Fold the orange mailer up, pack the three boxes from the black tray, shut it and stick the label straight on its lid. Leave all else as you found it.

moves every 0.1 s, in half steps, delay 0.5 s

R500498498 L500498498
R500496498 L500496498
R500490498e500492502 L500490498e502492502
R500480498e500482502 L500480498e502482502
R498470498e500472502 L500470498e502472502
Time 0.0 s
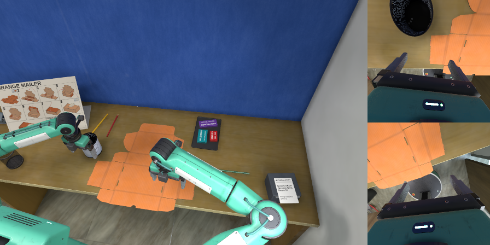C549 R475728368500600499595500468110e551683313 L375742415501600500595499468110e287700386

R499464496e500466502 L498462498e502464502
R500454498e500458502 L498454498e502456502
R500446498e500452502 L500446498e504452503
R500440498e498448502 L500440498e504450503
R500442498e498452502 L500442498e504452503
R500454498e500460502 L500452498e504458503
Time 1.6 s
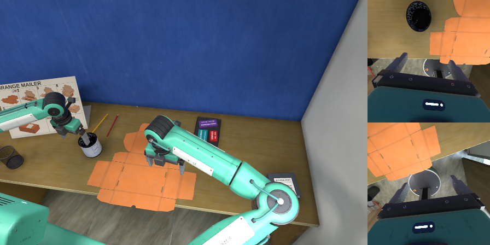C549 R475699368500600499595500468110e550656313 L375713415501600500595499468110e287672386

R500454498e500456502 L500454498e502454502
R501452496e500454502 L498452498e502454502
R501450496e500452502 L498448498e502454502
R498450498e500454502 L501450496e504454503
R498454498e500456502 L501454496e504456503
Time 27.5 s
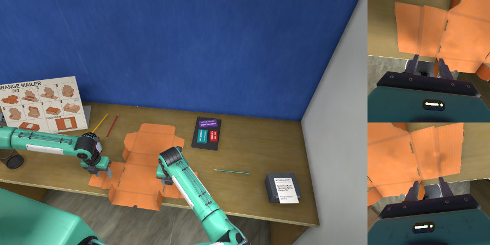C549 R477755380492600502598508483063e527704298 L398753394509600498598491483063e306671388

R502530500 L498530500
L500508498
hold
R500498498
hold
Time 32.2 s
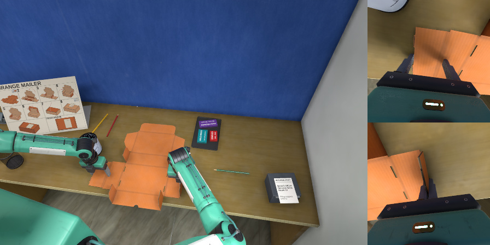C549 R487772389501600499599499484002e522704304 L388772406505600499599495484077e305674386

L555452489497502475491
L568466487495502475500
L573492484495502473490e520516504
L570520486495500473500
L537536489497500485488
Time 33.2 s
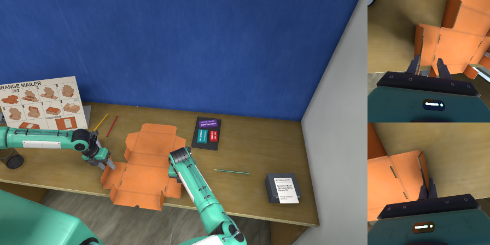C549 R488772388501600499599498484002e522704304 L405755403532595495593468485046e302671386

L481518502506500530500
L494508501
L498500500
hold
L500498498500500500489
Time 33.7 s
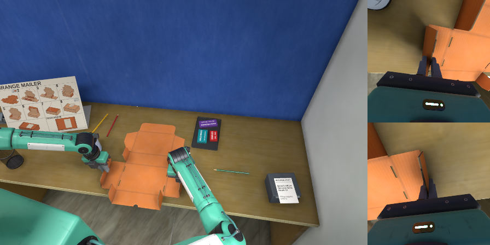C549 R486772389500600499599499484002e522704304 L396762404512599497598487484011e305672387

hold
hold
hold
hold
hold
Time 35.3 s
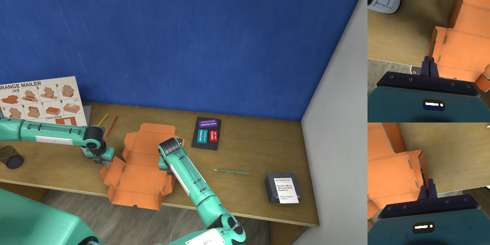C549 R477756390502600499599498484002e522701309 L403749403498600500599502484002e314667393

R498498498502500500497
R498498498
hold
hold
L500498498500500498497
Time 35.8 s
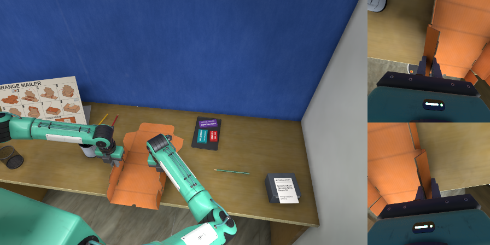C549 R467754392501600499599499484014e516703314 L413747402498600500599502484014e323668396

L500498498500500498496
R498498498500500502503 L502498498500500498490
hold
L500500498500500500511
R500498500500500500497
hold
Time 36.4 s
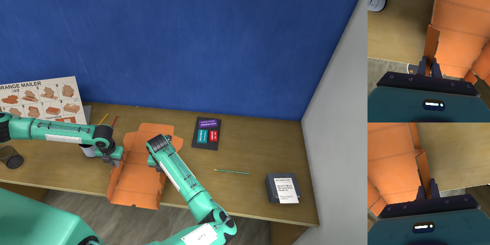C549 R467754392501600500599499484011e517703314 L413746402499600500599501484011e323668396

L500500498500500498497
R498498498
hold
R501492496502500500523 L498494498500500500531
R509464496 L486464499
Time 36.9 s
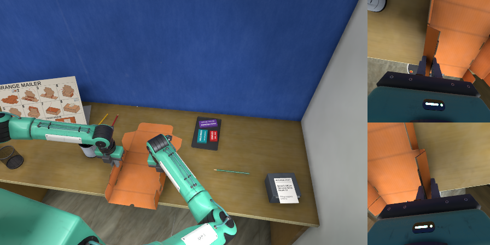C549 R467754392501600499599499483012e517703314 L413746402499600500599501484014e323668396

R517432495500498500537 L473432501500504500540e471464504
R515416497502494502500 L475438491500520500531e472458507
R505422497504484503507 L486466477498540500515
R485454501507466505500 L495494466498554500500
R466486507511450508505 L499508463500560500506
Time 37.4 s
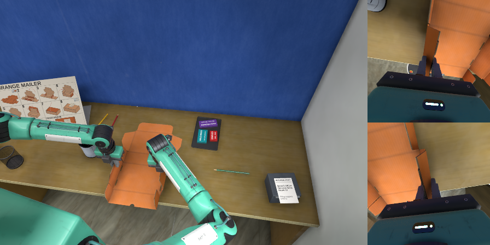C549 R467753392501600500599499484024e517703314 L412746402499600500599501484014e323668396

R452506507512442511500 L500514461500562500500
R447508508514442511506 L500516461500562502506
R449508508514442511500 L500514461498562500500
R449508508514440511505 L500516461498562500506e509496504
R450508506514440511500 L498516461500562500500e511496504
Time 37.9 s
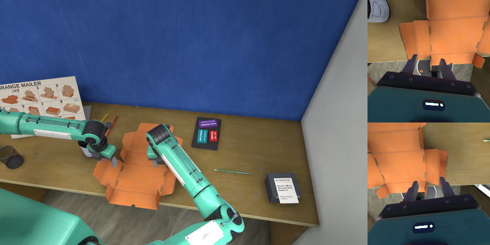C549 R468737392497600504600503501062e522697315 L408736397500600500589500455067e317661396

R450508506514442513506 L500516461500562500506e513496505
R448508504514440513500 L500518461500562500500
R448508504514440511505 L500520461498562500506
R448512504514442511500 L500534461498562502500
R448518506514442511505 L499548465500558502500
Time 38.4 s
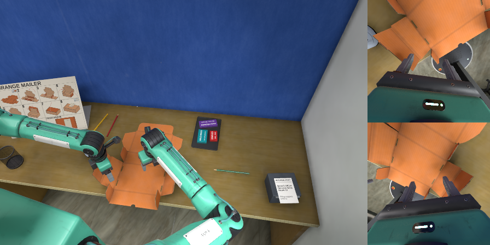C549 R454739395483598512585508553073e521697316 L408741388500600500552500414079e318662397

R444534505514444511500 L498572477500540500500
R442554505512450511500 L500584492500520498500e518536491
R450576504509468508500 L498560498
R460590504505486503500 L500522498
R471592504502496500500
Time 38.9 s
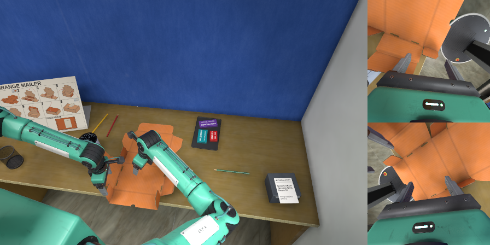C549 R441742397467594511545506589089e519697319 L408748378499600499497499400091e322662397

R475584501
R484556501
R492526500
R500506500
hold
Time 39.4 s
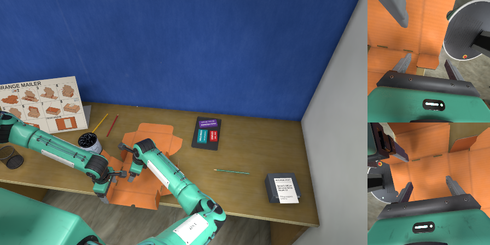C549 R428760399459591507516500599089e509702321 L408762376500600500484500401091e325668396

hold
hold
R490508500
R482518500 L498500500
R484524499 L492510511
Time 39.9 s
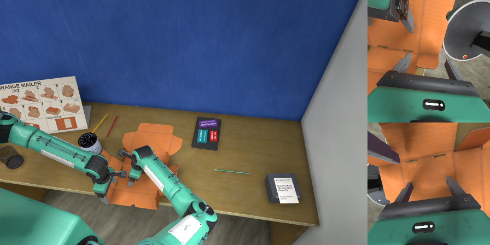C549 R425770399459591506516500599089e503705321 L408761376500600500484500401091e325668396

R493526496 L486522520
R496528497 L491518525
L499504524
L505484527
L505470534
L506466542
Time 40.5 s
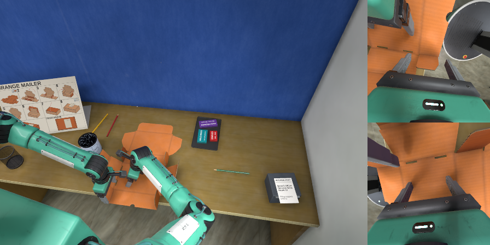C549 R423772400458591506516500599089e501706322 L408762377500600500484500401091e325668396

L508470551502500500511
L509478557
L509486559504500501510
L509492559
L507500558504500499475e511488506
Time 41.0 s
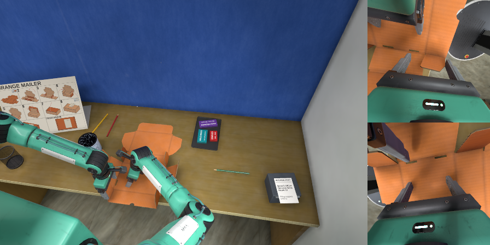C549 R423772400458591506516500599089e500706322 L407761383500600499484499401092e324667396

L506514552
L506526540
L504524523
hold
hold
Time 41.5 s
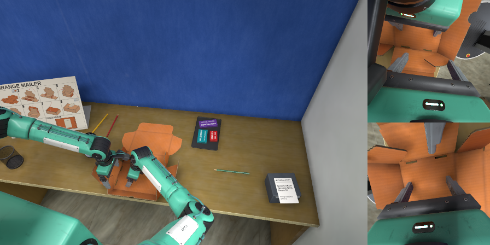C549 R423772400458591507516500599089e500706323 L409755394499600498484498401105e325663398

hold
hold
hold
R493482496e509494504
R491438496500502498500e523484509
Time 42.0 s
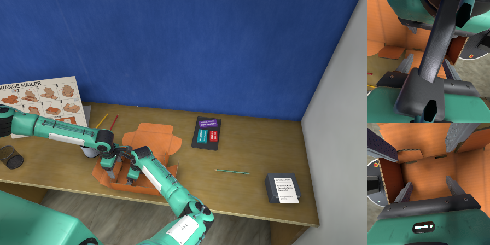C549 R423772400458591506516500599089e500706322 L411757403499600498483498401080e327662399

R491400494e528474514
R498398481501502494500
R503436454498502481500
R509486433496500471500
R508544451495500476500
R504584480
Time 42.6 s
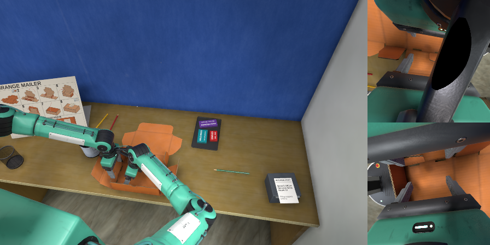C549 R422764400459591507517500599089e502705324 L411757403499600498483497401080e327662399

R505592505
R504576513
R504556511
R501538504 L496508499504500501503
R500526498 L499482516
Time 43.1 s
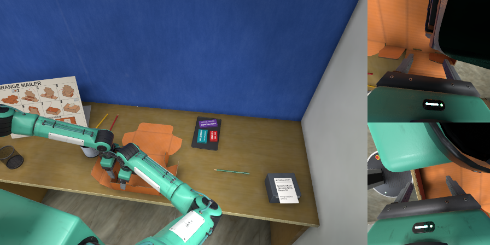C549 R423759389474596505518500598089e507701324 L411757403500600498484498401080e327662399

R502524498 L503458544504500499507
L509458577
L509478596500502500505
L511500600e533498507
L510518592e542504506
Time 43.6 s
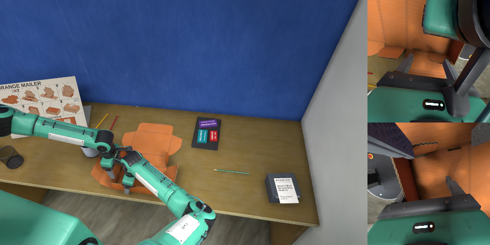C549 R424773391474596506518498598088e502705322 L411756403499600499484498401083e327662399

L506554552
L500582510
L494570480
L493532472
L494496468
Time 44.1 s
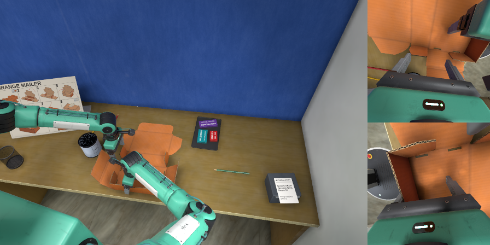C549 R424773391474596507518498598089e502705322 L413751424500600499483499402092e330658400

L495478462
L495470454
L492474447498502502509e481482502
L491484441e484488501
L491490443496500501500e484494499
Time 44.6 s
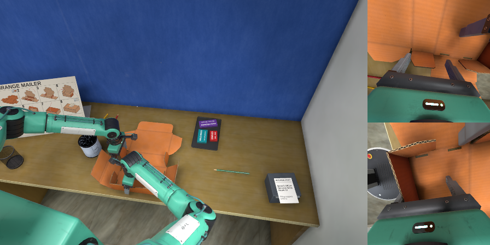C549 R424773391474596507518498598089e502705322 L412763425500600500483500401093e335665399

L490498439e484502497
L489504441494500501476e489506496
L490516447e493512495
L493526456493500503481e499514496
L497522473
